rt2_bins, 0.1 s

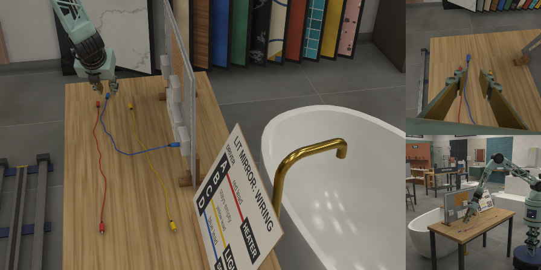R 833 -507 886, 52 -13 -84, -27 -96 -2, 36. Camera -876 -524 1951, 78 -16 -61, -19 -98 1

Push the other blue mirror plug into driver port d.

0 140 129 121 127 125 130 203
